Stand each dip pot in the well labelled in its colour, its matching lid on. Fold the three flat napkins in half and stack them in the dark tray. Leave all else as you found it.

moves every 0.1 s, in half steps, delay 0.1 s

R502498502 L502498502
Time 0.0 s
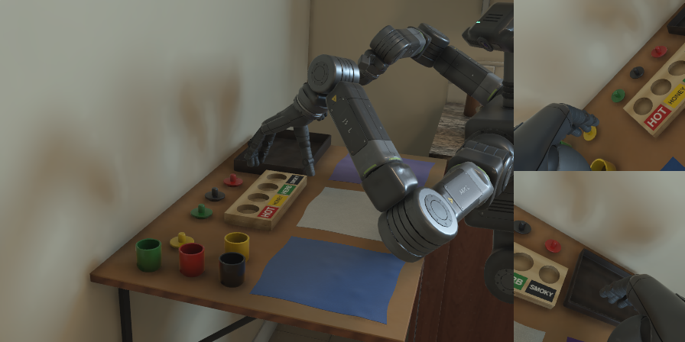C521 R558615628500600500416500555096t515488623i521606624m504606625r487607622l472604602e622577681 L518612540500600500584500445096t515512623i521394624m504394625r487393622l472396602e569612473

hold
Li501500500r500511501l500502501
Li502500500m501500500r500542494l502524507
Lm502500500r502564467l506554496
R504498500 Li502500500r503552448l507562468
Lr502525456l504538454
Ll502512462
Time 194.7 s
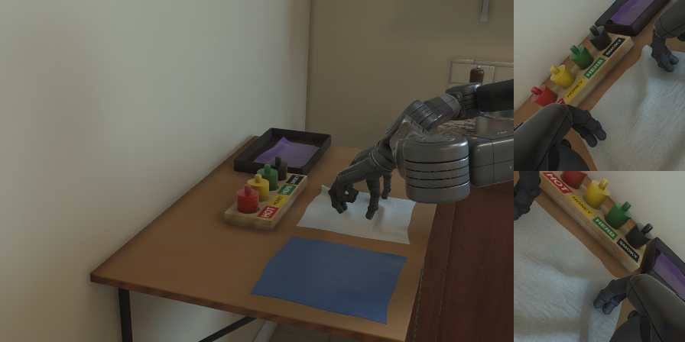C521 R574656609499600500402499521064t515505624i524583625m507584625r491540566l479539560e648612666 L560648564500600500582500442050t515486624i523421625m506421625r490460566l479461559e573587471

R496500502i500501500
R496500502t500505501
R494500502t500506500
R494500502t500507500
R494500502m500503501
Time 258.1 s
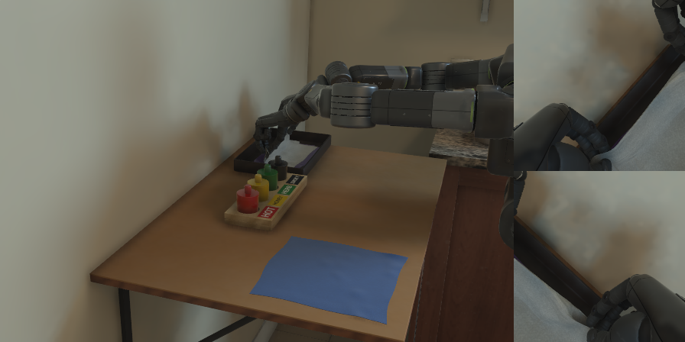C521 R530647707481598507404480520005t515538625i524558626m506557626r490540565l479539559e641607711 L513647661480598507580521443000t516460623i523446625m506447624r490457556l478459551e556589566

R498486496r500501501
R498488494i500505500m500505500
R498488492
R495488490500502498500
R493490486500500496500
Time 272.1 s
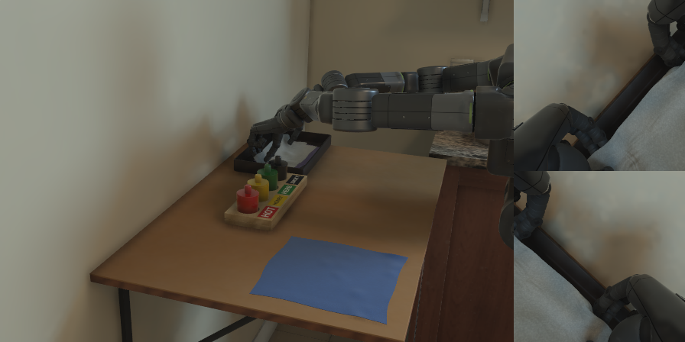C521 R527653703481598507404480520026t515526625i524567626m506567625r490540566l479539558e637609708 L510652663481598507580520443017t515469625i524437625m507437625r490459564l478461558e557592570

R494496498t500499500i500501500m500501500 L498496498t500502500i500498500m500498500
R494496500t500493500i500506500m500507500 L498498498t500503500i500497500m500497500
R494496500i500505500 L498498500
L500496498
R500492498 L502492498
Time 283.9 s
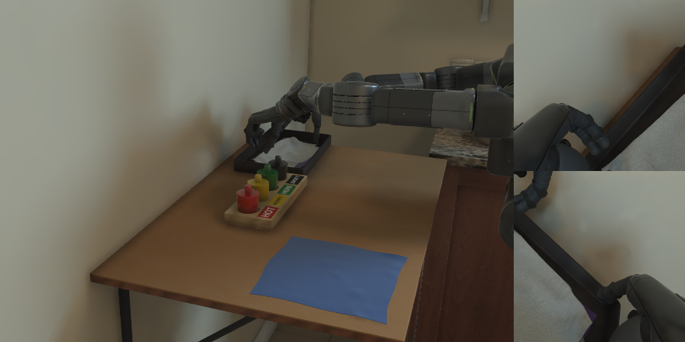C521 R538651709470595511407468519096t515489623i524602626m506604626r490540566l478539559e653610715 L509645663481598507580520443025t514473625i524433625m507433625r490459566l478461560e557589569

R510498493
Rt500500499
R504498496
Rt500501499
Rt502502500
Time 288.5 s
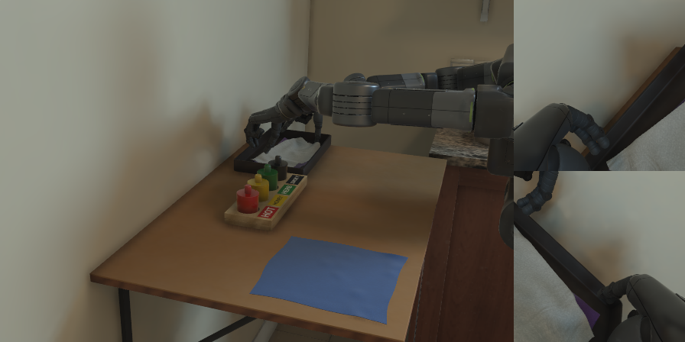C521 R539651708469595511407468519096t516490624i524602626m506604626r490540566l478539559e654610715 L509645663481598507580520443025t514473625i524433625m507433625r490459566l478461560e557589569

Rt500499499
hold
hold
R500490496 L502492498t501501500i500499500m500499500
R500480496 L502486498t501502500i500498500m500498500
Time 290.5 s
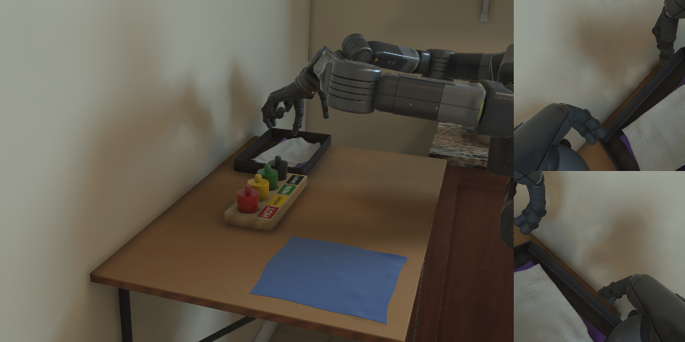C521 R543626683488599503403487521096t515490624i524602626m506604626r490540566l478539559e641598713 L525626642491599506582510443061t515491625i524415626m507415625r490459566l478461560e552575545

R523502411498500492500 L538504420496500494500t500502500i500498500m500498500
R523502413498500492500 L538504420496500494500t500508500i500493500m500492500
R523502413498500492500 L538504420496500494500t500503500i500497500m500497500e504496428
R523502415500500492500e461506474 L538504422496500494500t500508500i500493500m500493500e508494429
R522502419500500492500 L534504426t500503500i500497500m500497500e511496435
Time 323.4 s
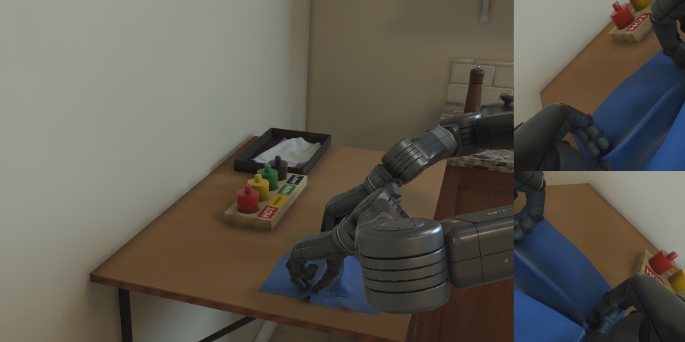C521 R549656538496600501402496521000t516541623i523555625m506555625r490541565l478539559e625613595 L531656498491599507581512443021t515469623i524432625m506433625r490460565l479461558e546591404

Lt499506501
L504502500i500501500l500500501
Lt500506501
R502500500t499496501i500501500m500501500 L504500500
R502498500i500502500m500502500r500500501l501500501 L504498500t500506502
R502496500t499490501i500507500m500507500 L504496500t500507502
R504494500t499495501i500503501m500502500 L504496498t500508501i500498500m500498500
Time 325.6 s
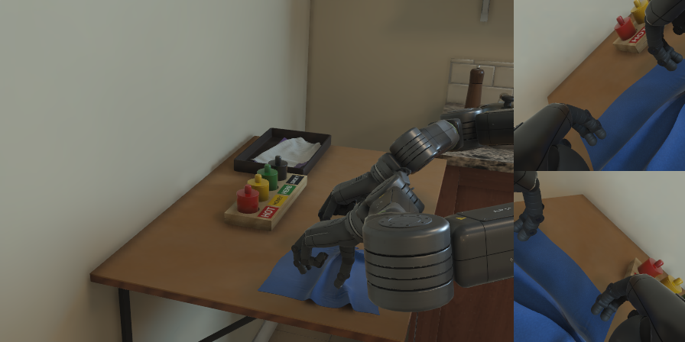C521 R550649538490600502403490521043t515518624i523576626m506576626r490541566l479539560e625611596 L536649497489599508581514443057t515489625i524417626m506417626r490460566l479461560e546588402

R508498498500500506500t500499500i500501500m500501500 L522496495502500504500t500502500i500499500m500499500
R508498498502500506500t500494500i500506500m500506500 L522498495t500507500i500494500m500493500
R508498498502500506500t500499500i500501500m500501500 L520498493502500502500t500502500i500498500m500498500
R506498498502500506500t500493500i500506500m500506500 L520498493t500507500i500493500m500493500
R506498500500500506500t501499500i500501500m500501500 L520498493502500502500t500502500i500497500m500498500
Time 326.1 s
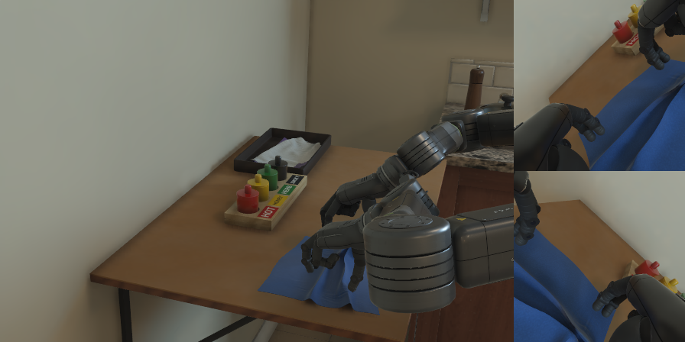C521 R552649537486599503403485521052t514513624i523581626m507581626r490541566l479539560e627612597 L540649496487599510581517443069t515495625i524412626m506411626r490460566l479461560e547589401

R506498498500500506500t501493500i500506500m500506500 L520498495t500507500i500493500m500493500
R508498498t500498500i500502500m500501500 L516500495500500504500t500503500i500497500m500497500
R506500498502500504500t500493500i500507500m500507500 L514502495t500508500i500492500m500492500
R506504500t500498500i500502500m500502500 L512504497500500502500
R504506500t500493500i500507500m500507500 L510506497
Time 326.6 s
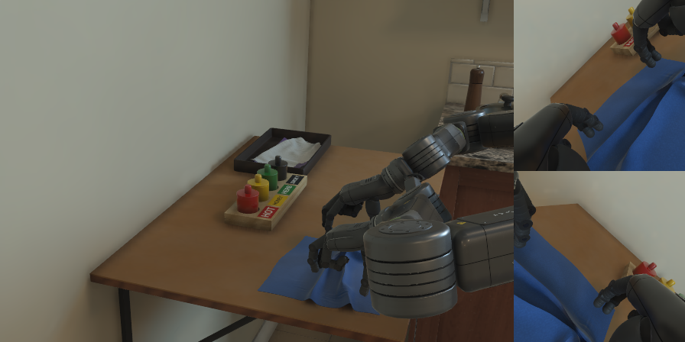C521 R552649537482598504404482521066t515506625i524588626m507588626r490541566l479539560e628613597 L543649495485598510580519443088t514505625i524401626m507402626r490460566l479461560e547591401

R504506500500500502500t500497500i500502500m500503500 L506506498
R502508500t500492500i500507500m500508500 L504508500
R502510500t500491500i500509500m500509500 L502510500
R502512500 L502512500
R502512500 L502512500
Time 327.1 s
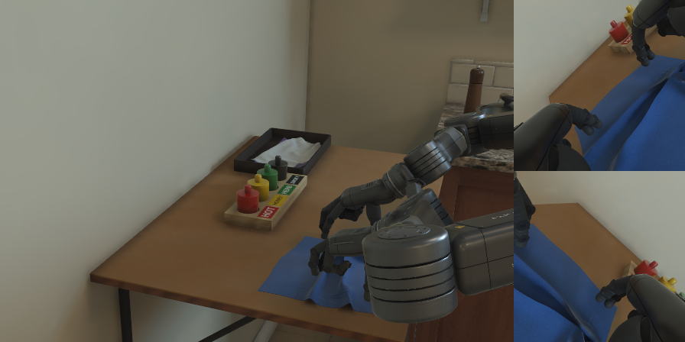C521 R553652537481598504404481521088t515495625i524599626m507598626r490541566l479539560e628614597 L544652494485598510580519443090t515506625i524400626m507401626r490460566l479461560e547592401

R502512500 L502510500
R502510500 L502510500
R502508500 L502508500
R502504500 L502506500
R502504500
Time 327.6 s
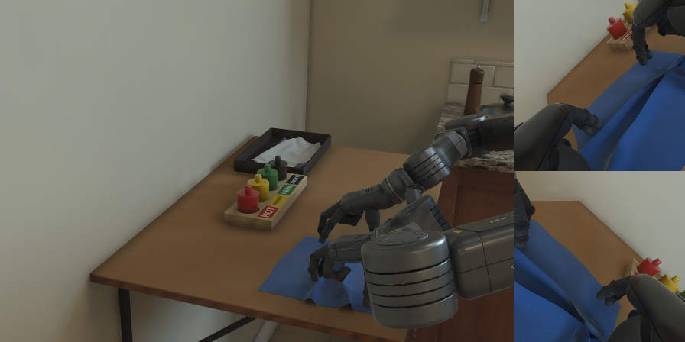C521 R552654537481598504404481521090t515494625i524600626m507599626r490541566l479539560e629615597 L544654494485598511580519443090t514506625i524400626m507401626r490460566l479461560e547594402

Lt501500500
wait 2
R504504498 L504502500
R508504498 L504502498
R512504497 L506502498
R516504495t501499499 L508502496t502501499
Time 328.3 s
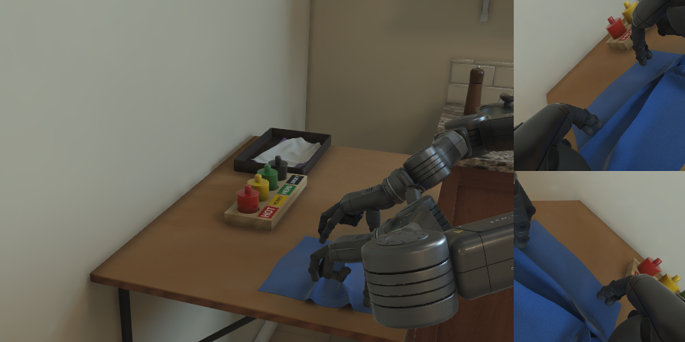C521 R553654537482598504404481521088t514497625i524600626m507599626r490541566l479539560e629615597 L544654494485598510580518443089t514505625i524400626m507401626r490460566l479461560e547594401

R520504495t501497499 L510502495
R524504493 L512502493
R526504493t501492499 L512502493t502504499
R526504493t501491498 L512500493
R526504493t502490498e512512499 L512500493t502506499
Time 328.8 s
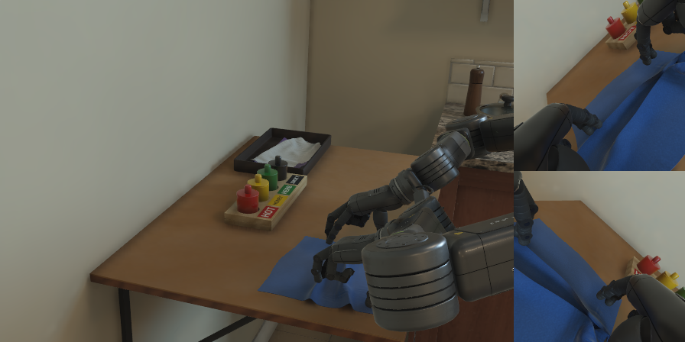C521 R557654536481598504404481521085t515500625i524600626m507599626r490541566l479539560e630616597 L546654493485598510580518443087t515503624i524400626m507401626r490460566l479461560e547594401

R526504491t501489498 L514502493t502506499
R526504491t501489498 L514502493t502506500
R526504493t501491498 L512502493t501505500
R526504493 L512502493t501507499
R526504493 L512502491
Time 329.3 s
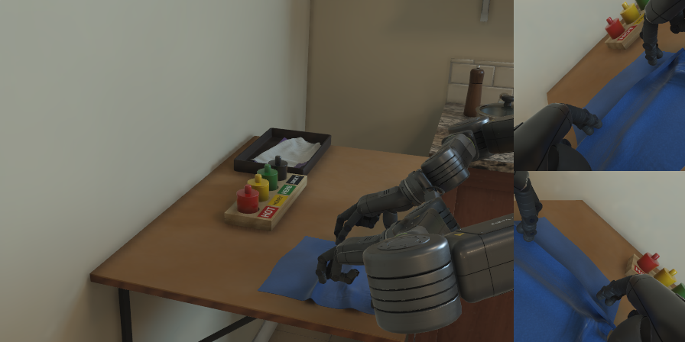C521 R562654534482598504404481521090t515494625i524600626m507599626r490541566l479539560e632617597 L548654492485598511580519443089t516504625i524400626m507401626r490460566l479461560e548595400

R526504491t501492498 L514502491
R526502493 L512502491e500496498
R526502493 L512502493e500498500
R526502493t501496498 L512502493t500505498
R524502493 L514502493t499505498
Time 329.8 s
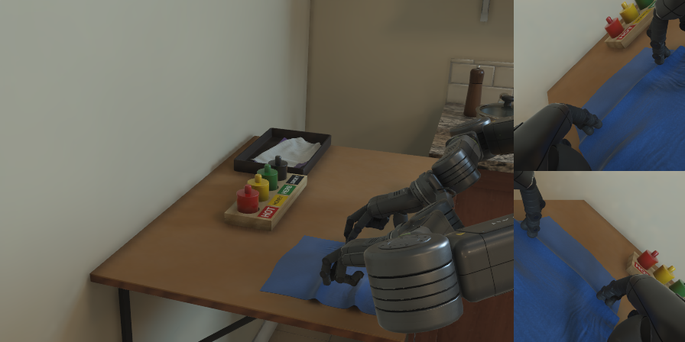C521 R567654533481598504404481521094t516491624i524600626m507599626r490541566l479539560e633618598 L550654491485598510580518443090t516505625i524400626m507401626r490460566l479461560e548594400

R524502491t500498498e502498502 L514502493
R524502491t500497499e496488504 L514502493
R524502493e494482506 L512502493
R520502495e494484506
R516504495e496490504 L508500496
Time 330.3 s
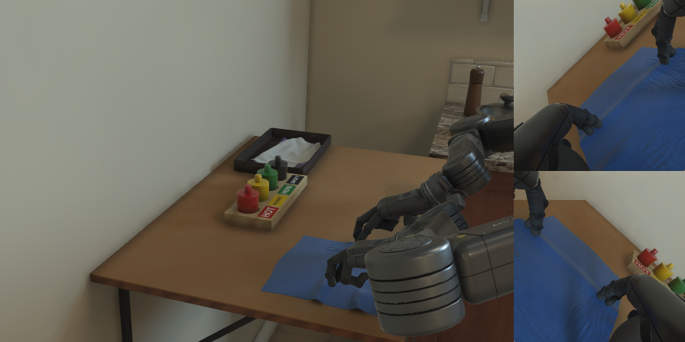C521 R571654532481598504404481521090t515495624i524600626m507599626r490541566l479539560e633615599 L552654490485598510580518443091t515506624i524400626m507401626r490460566l479461560e548595399

Rt500495499 Lt500504500
hold
Lt500501500
Rt501493499
Rt501492499
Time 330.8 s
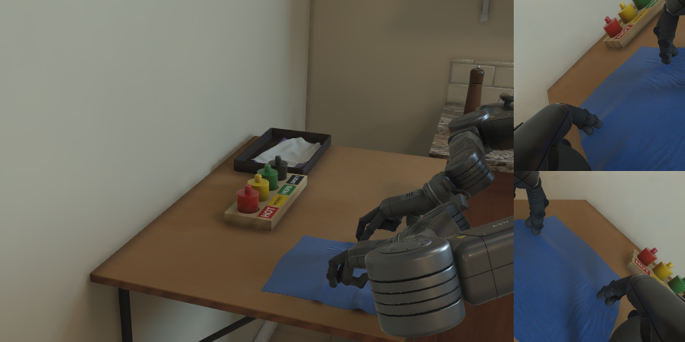C521 R572654531482598504404481521088t515496624i524600626m507599626r490541566l479539560e632615599 L552654490485598510580518443092t515508624i524400626m507401626r490460566l479461560e548595399

R506500500 L502498500t500501500
R506496500t501491498 L502494500
R504490500t500493498 L502488500t500500499
R502486498 L502484500
R500484498t499506501i500497500m500498500 L500484500t500496500i500503500m500502500
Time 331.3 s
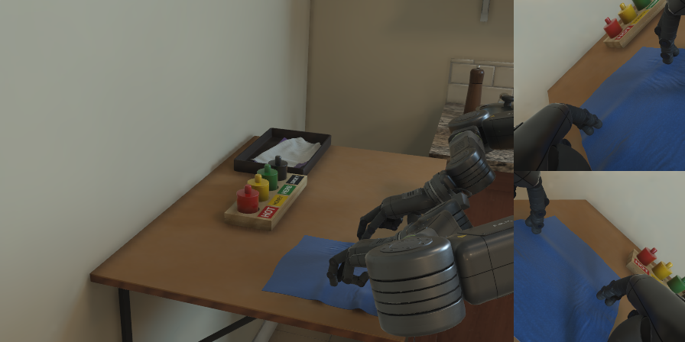C521 R572653531482598504404481521096t515488623i524600626m507599626r490541566l479539560e632614599 L552653489485598510580518443092t515507624i524400626m507401626r490460566l479461560e548594399

R498486500t500513503m500496500r500500499l500500499 L498486500t500491502i499504501m500504500r500500499l500500499
R496490502t500506501i500500499m500499499r500499500l500499500 L496490502t500495501i500500499m500501500l501500500
R492492504500500498500t500505500i500498499m500497499 L494492504500500498500t500496500i500502499m500503499
R488494507i500497500m500495500r500500501 L490494505t500498499m500504499
R486496509498500496500t500504500i500495500 L486496505498500496500t500497500i500504500
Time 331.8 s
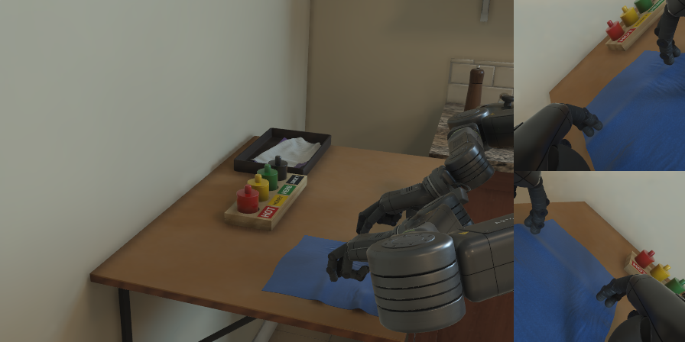C521 R571651532482598504404482521082t515498624i523595625m507595625r490540566l479539560e631612599 L551651490486598511580518443080t515500624i524405625m506405625r490460566l479461560e548593399

R484500509498500496500t500505500i500495500m500495500 L484500505t500495500i500506500m500505500
R482500509498500494500t500505500i500496500m500496500 L482500507496500496500i500506500m500505500
R480500509500500494500t500504500i500495500m500495500 L484500509496500496500t500496500i500505500m500505500
R481500511500500494500t500504500i500495500m500496500 L482500509496500496500t500499500i500501500m500501500
R479502511500500496500t500504500m500495500 L480502509498500496500t500490500i500505500m500505500l500500499e496486506
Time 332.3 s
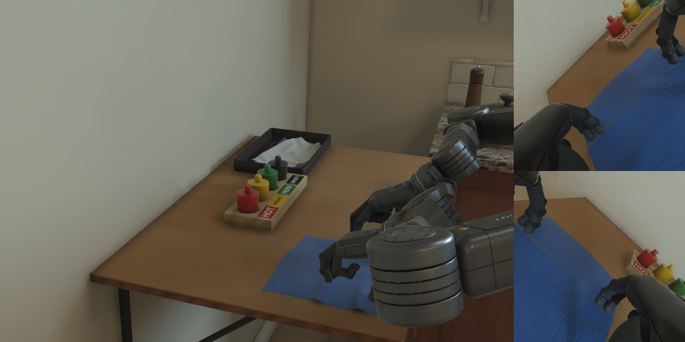C521 R566651534487599503403487521068t515504625i523588625m507587625r490540566l479538560e630611599 L547651492489599507581514443068t515495625i524411625m506412625r490460566l479461560e548591400

R479502511498500496500t500504500i500496500m500496500 L480502509498500494500t500499500i500503500m500502500l499500500e496486504
R481502511498500494500t500504500i500495500m500495500 L480502509498500494500t500496500i500505500m500505500
R481502511t500504500i500495500m500496500 L482502509496500496500t500497500i500505500m500505500r500500501
R480500509500500496500t500504500i500495500m500495500 L482500507496500496500i500505500l501500500
R482500509500500496500t500504500i500496500m500496500 L484500507i500505500m500505500
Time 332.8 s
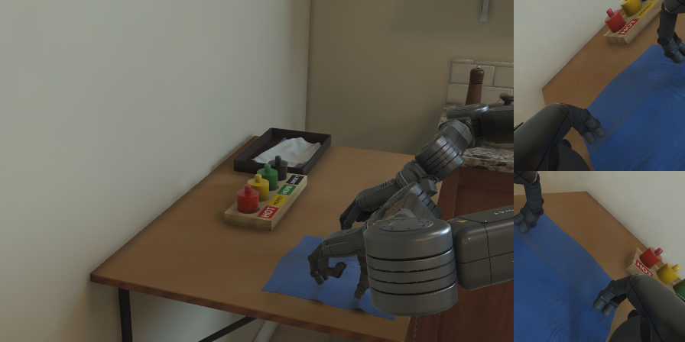C521 R561652537491600502403491521056t515510625i523581625m507581625r490540566l479538560e629609599 L542652494493600505581509443055t515488625i524418625m506418625r490460566l478461560e547589401

R486500507500500496500t500504500i500495500m500495500 L486500505498500496500t500496500i500505500m500505500
R488500507498500496500t500504500i500496500m500496500 L490500505i500505500m500505500
R492502504t500504500i500495500m500495500 L492502502498500498500t500496500i500505500m500505500
R494504504t500504500 L496504502t500496500i500504500m500504500
R498508502t500504500 L498508502t500496500
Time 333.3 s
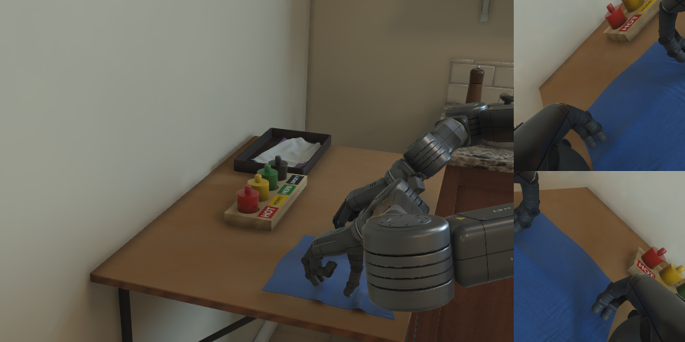C521 R558653538494600501402494521043t515516625i523574625m506574625r490540566l479538560e629609599 L539653495495600503582506442043t515483625i524426625m506426625r490460566l479461560e546589402

R500508500t500505500 L502508500t500496499i500502500r500500499
R502508500t500506499i500496499m500497499r500500499l500501499 L502508500t501488498i499506499m500505499r500499498l500500498
R502506500t500502500i500499500m499500500r499500500l500501500 L502506498t500498500i500501500m500501500r500499500l500501500
R502508500m500501500r499500500 L502506500i500499500m500499500r500500501l500500501
R502508500r500500501 L502506500t499505501r500500501l500500501
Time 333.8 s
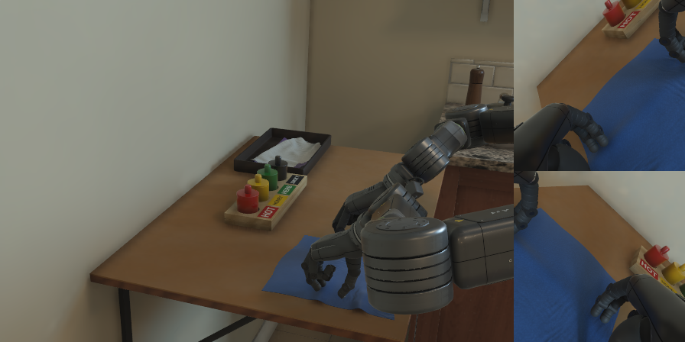C521 R558655538494600501402494521036t515521624i523572625m506572625r490540566l478539559e629610599 L539655495495600503582506442033t515477624i523429625m506428625r490460566l479461559e546590403

R502506500i500501500 L502506500
R502504500r501500500 L502506500t500501500
hold
hold
hold
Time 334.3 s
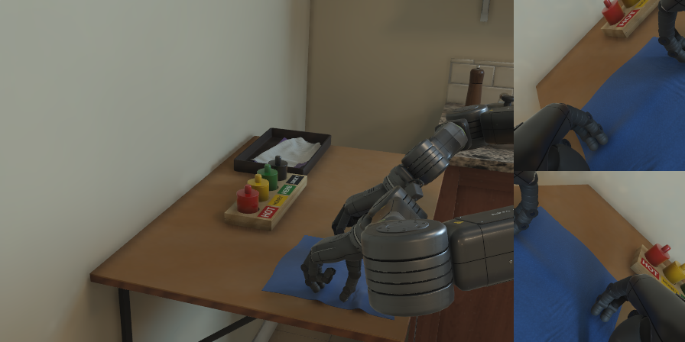C521 R558656538494600501402494521037t515521624i523573625m506573625r491540566l479539560e629610599 L539656495495600503582506442037t515479624i524427625m506427625r490460566l479461560e546591403

R504506500500500496500 L502504498498500498500
R504506500500500494500 L504504498498500496500
R506506498500500492500 L506504498496500494500t500502500
R506506498500500494500t499500500i500498500m500498500 L506504498t500500501i500502500m500502500
R504504500t500504500 Lt501497500
R502504502500500500500t501511498i500494499m500494499r500500497l500500498 L502502498t502489498i500506499m500506499r500500498l500500498
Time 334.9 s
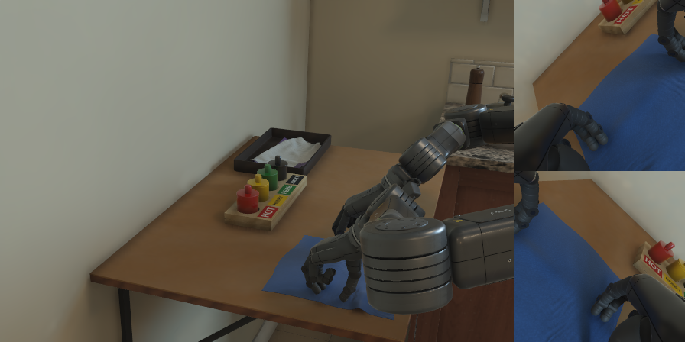C521 R558656538498600500402498521033t515524624i523572625m506572625r491540566l479539560e628610599 L540656494498600501582502442033t514476624i523428625m506428625r490460566l479461560e546590403

R498504502500500502500t502522494i499489498m499489497 L498502498t503477494i499511498m500511497r500500497
R496504504500500504500t503531489i498485496m499485495l501500497 L494502500502500502500t504470489i498515496m499514495l501500497
R494502504502500504500t503526490i499487496m499487495r500500497 Lt503476491i499513497m499512496r500500497
R498498502502500504500t501513495m500492497l501501498 L496498500502500504500t501492497i500507499m500506499r500500497l501499497
R498496500t500502501i500495500m500497501r499500497l500500498 L498496500502500504500t498521508i501494503m501493505r500500503l500500503
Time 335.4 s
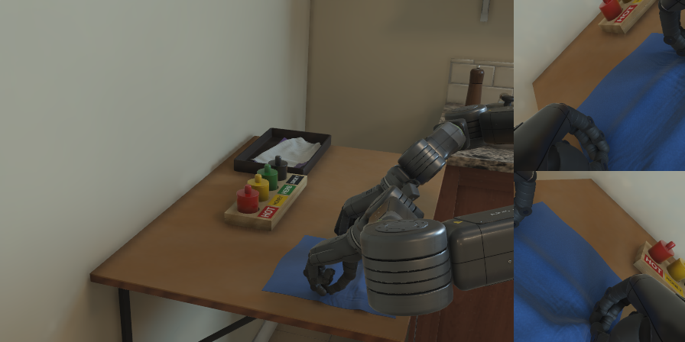C521 R558657539497600501402497521000t517552616i522558622m505556620r491540562l479540556e629610599 L539657494497600502582503442000t517449616i523441623m505443620r490460562l479461556e546591403

R498496500500500504500t498479508i501506503m501507505r499500504l500499503 L498496500502500504500t498516507i501495502m501493504
R498498502500500506500t498483508i501507503 L498496500502500504500t498516506i501496502m500495503r500500502l500500502
R498498502t498482506i501504502r500500502l500500502 L498498500t499507502r500500501l500500501
Rr500500502l500500501 L500500498502500502500t499506502
Rt499491502l500500501 Lt499506501
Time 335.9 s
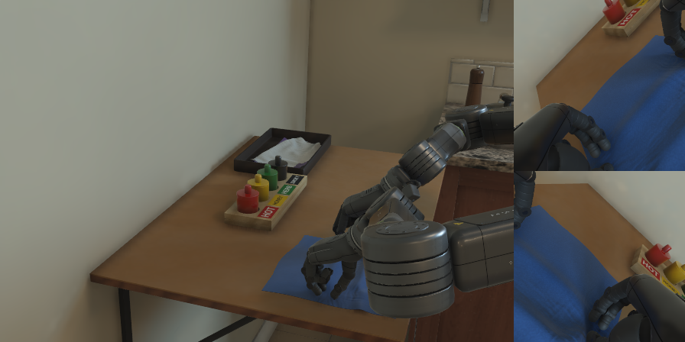C521 R556656539493600501403493521011t516537623i524564626m506562625r490540565l479539558e629610599 L538656495495600503581506442014t516466624i524437626m506437625r490460565l479461559e547591402

Rt499491502 Lt498506501
Rt499490502 Lt498506501
Rt499490502 Lt498506501
R504502500t499497501i500498499 L502502498500500502500t499501500i499502499
R502502502502500502500t500506499i499495499m500497499r500501498l500500499 L502504498502500504500t500492498i499506498m500504498r500500498l500500499
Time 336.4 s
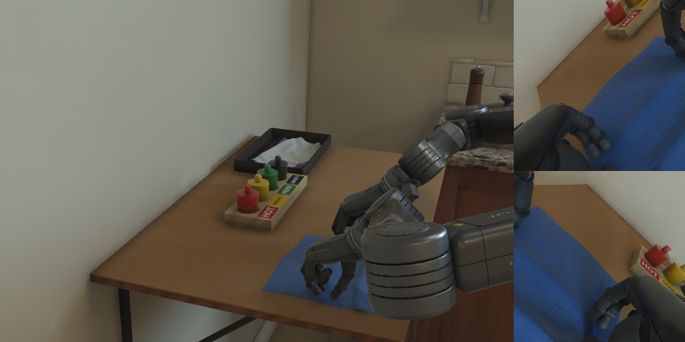C521 R556656539493600501403493521014t516534623i524562625m506563625r490540566l479539560e629610599 L537656495494600504581508442015t516467624i524438625m506437625r490460566l479461559e547591402

Rt501516495i498490497m500492497r500500497l501500497 L500504498504500506500t501482494i498511497m500509497r500500497l500500497
R500502504t503526489i498487495m499487494 L498504498t502472488i498514495m499513494l501500497
R496502502500500502500t503526487i498487494m499487494r500500497l501501497 L494502500502500504500t502475488i498512495m499512495r500500497
R496500502500500504500t503518491i498489496r500500497l501501497 L494498500502500504500t502482491i498511495r500500497l501499498
R498498502t499487505i501504502m501506504r500500503l500500503 Lt499513505i501496502m501494504r500500504l500500503
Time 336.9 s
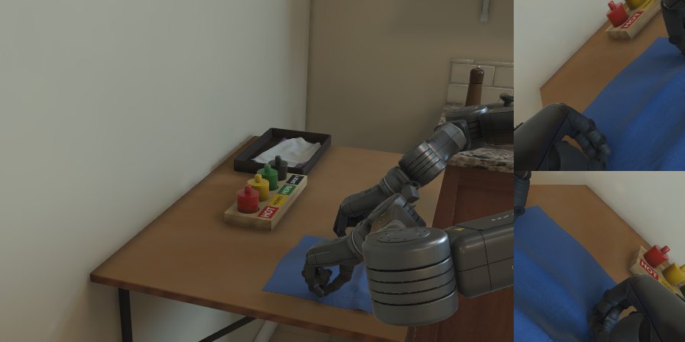C521 R555657539491600502403491521000t516549619i523555623m506552621r490540562l479540556e629611599 L536657495491599507581511443000t516451619i522445623m505448621r491460562l479461556e547593401

Rt500491504i500503501m501505503r500500504 Lt500509504i501497501m501495503r500500504
R502498500t501505499i500496499m500498500r500501501l500500502 Lt501496499i500504499m501502500r499499502l500500501
Rt500497502i500501501m500502501r500500501l500500501 Lt500505503i501498501m501498502r499500501l500500501
Rt500506498i500497499m500497499r500500499l500500499 Lt501495499i500502500m500502500r500500499l500500499
Rt501513495i499493498m500494498r500500497l500500497 Lt501487495i499507498m499506498r500500497l500500498
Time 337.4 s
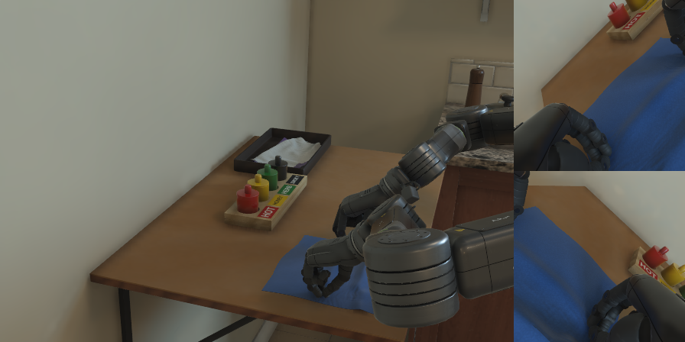C521 R555657540491600502403490521000t516544622i523556625m506556624r490540565l479539559e630611599 L536657495490599507581512443000t516456622i524444625m506444624r490460565l479461559e547593401

Rt501511496i499494498m500494498r500500497l501500497 Lt501487495
R502494500t499490503i501502501m500503502r500500499l501500500 L502496500t499509503i500499501m500498502r500500499l501500500e498490502
R502490500t499490503r500500502l500499502 L502492500i500498501m501496502r500500502l500500502
R502486500m500503502r500500502l500500503 L502486500
R502484500t500495501i500502501m500502501r500500502l500500502 L502484500t500506501i500498500r500500502l500500502
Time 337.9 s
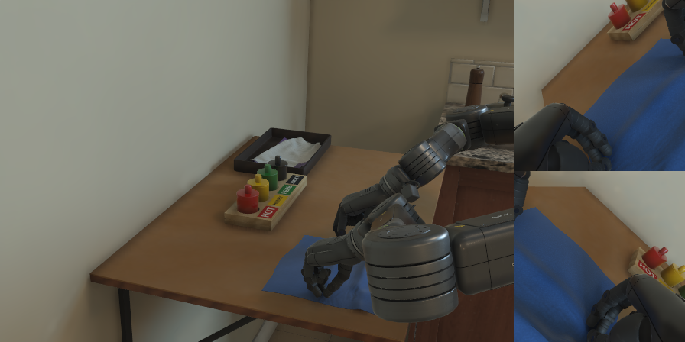C521 R555656540491600502403491521004t515538624i524557625m506557625r490540564l479539558e629610599 L536656495490599507581512443003t515461624i524444625m506444625r490460564l478461558e547591401

R502482500t500496500i500503500m500503500r500500502 L502482500t500505500i500497500m500497500r500500502
R500482500t500498500i500501500m500501500 L502482502t500502500i500499500m500499500
R498484498t500495500i500504500m500505500 L500484504t500505500i500495500m500495500
R498486498t500498500i500502500m500502500 L500486504t500502500i500498500m500498500
R500488498t500494500i500506500m500506500 L500488504t500506500i500494500m500494500
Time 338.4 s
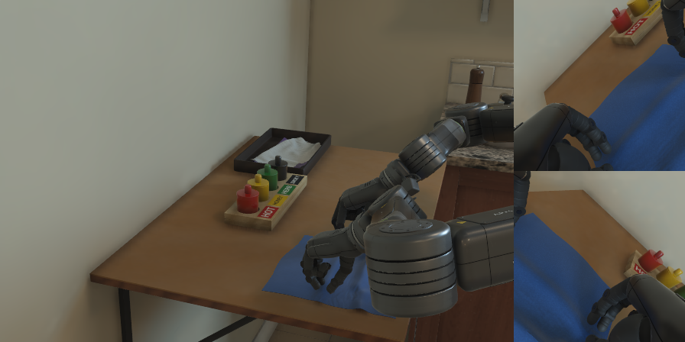C521 R555652540491600502403490521013t515533624i524561625m506561625r490540566l479539559e628608599 L536653495490599507581512443013t515467624i523439625m506439625r490460566l479461559e547590401

R500490498t500499500i500501500m500501500 L500488504t500501500i500499500m500499500
R500492496500500502500t500494500i500506500m500506500 L500490504t500506500i500494500m500494500
R498492498t500499500i500501500m500501500 L500492504t500501500i500499500m500499500
R500492498t500493500i500507500m500506500 L502494502t500507500i500494500m500493500
R500492498t500499500i500501500m500501500 L502494504t500501500i500499500m500499500
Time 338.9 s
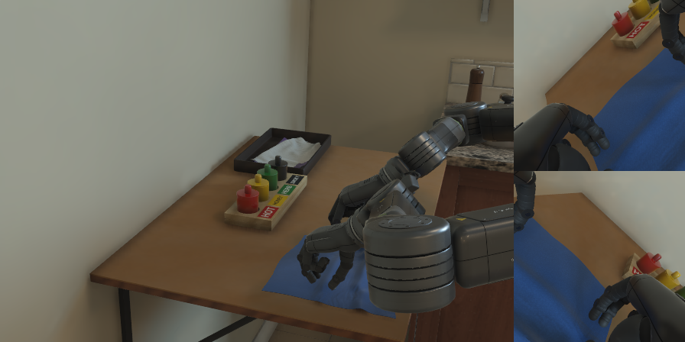C521 R554651539490599502403490521023t515528624i524566625m506566625r490540566l479539559e628608599 L536651496490599507581512443023t515472624i524434625m507434625r490460566l479461559e547589402

R500494498t500494500i500506500m500506500 L502492504t500506500i500494500m500494500
R498494498t500499500i500501500m500501500 L500492504t500501500i500499500m500499500
Rt500493500i500506500m500506500 L500494504t500507500i500494500m500494500
R500496498t500499500i500501500m500501500 Lt500501500i500499500m500499500
R500498498500500502500t501494500i500506500m500506500 L502496504t500506500i500494500m500494500
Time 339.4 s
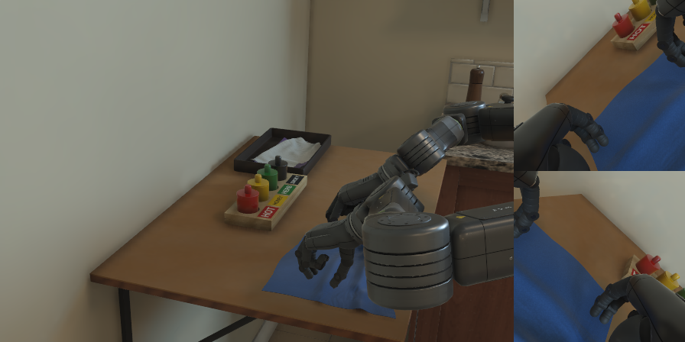C521 R553650539490599502403490521035t514522624i524572625m506572625r490540566l479539559e627608599 L535650497490599507581512443035t515478624i524428625m507428625r490460566l479461559e546588403

R498498498t501499500i500501500m500501500 Lt500501500i500499500m500499500
Rt500493500i500506500m500506500 L500498504t500507500i500494500m500494500
R500498498t500499500i500501500m500501500 L500498504t501501500i500499500m500499500
R500498498t500494500i500506500m500506500 L500498504t501506500i500494500m500494500
R498498498t500499500i500501500m500501500 L500498504t500501500i500499500m500499500
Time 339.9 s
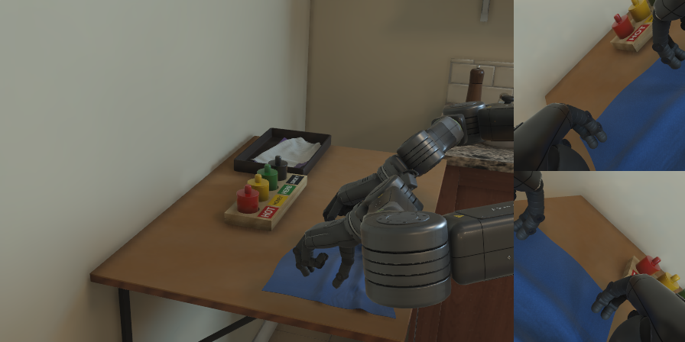C521 R553650538489599502403489521044t515517624i524577625m507577625r490540566l479539559e627608598 L535650498490599507581512443044t515483624i524424625m507423625r490460566l479461559e546589404

R498498498t500494500i500506500m500506500 Lt500506500i500494500m500494500
Rt500499500i499500500m500501500 L502498504t500501500i500499500m500499500
R500498498502500502500t500494500i500506500m500505500 L502498504t500506500i500494500m500495500
R500498498t500499500i500501500m500501500 L500498504t500501500i500499500m499500500
R500500498t500494500i500506500m500506500 L500500504t500506500i500494500m500495500
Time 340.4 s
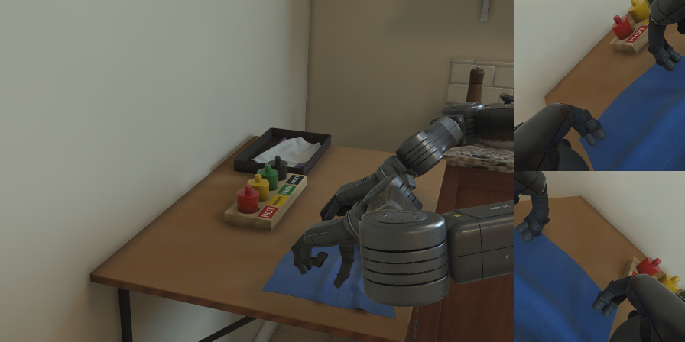C521 R552650538489599503403488521056t515512624i524583625m507582625r490540566l479539559e626608598 L535650499490599507581512443056t515488624i524417625m506418625r490460566l479461559e546589404

R498502498t500499500i499500500m500501500 L500502504t500501500i501500500m500499500
R498504498t500494500i500505500m500505500 L502504504t500506500i500495500m500494500
R498506498t500498500i500501500m499500500 L502504504t500502500i499500500m500499500
R500508498t500494500i500506500m500506500 L502506502t500506500i499494500m500494500
R502510498t500497500i500501500m500501500 L502510500t500502500i500499500m500499500
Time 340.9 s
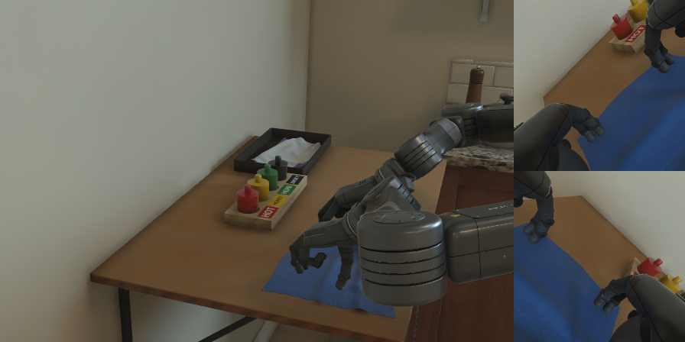C521 R551651538488599503403488521065t515507624i524587625m506587625r490540566l479539559e625609597 L535651500490599507581512443065t515493624i523414625m506413626r490460566l479461559e545589406

R502510500t500494500i500506500m500506500 L502512500t500505500i500494500m500494500
R502512500t500491500i500510500m500510500 L502512500t500509500i500490500m500490500
R502512500t500490500i500511500m500511500 L500512500t500510500i500489500m500489500
R502512500 L500512500
R502510500 L502510500
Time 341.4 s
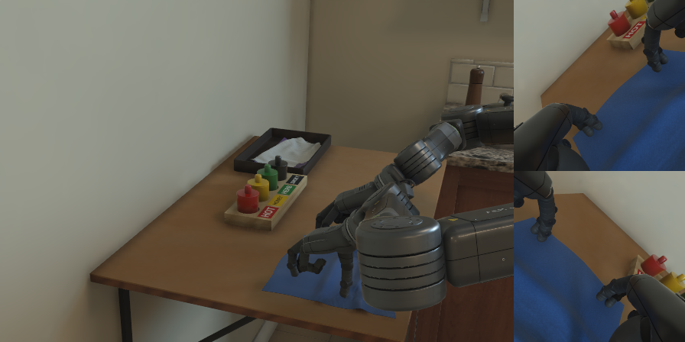C521 R551655538488599503403488521090t514495624i524599626m506599626r490540566l479539559e626610597 L534655500490599507581512443089t515505624i524401625m506401626r490460566l479461559e545592406

R502506500
L502502498
Rt501500500 Lt501501500
Rt501500500
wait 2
R502502500 L502502500t501502500
R500502500 L500502500
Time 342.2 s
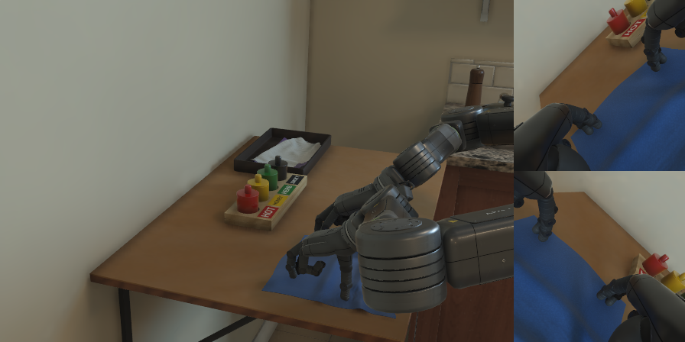C521 R551655538489599503403489521091t515494624i524600626m506600625r490540566l479539559e626610597 L534655500490599507581512443090t515505624i524400625m506400626r490460566l479461559e545592406

R496502502 L496502502
R492502502500500502500 L494502502
R490502505t501502501 L490502503e500498504
R488502505 L488502503e498492504
R488502507t501505502 L488502505e498496504
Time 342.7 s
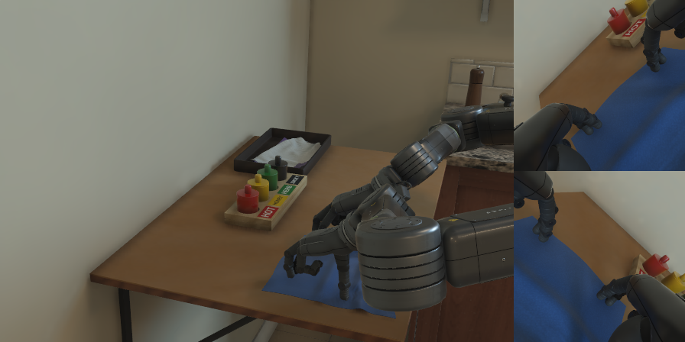C521 R549655538489599502403488521095t515489623i524600626m506600625r490540566l479539559e626610597 L533655500491599507581512443094t516509624i524400625m506400626r490460566l479461559e545591407

R488502505t501507502 L488502505t499497501
R486502507t501510502 L488500505t499495501
R486502507t500511502 L486500505t499493501
R486502507t500511502 L486500505t499492501
R486502507t500511502 L486500505t499492502
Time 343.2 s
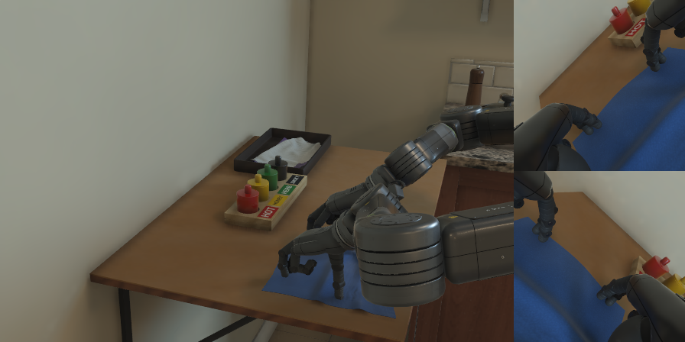C521 R547655539489599502403489521093t516492624i524600626m506600625r490540566l479539559e625610596 L530655501491599507581512443094t515509624i524400625m506400626r490460566l479461559e545591407

R488502507 L488500505t499492502
R490502507t500510502 L490500505
R492502504 L492500502
L494500502t500494501
R494502502 Lt500494501
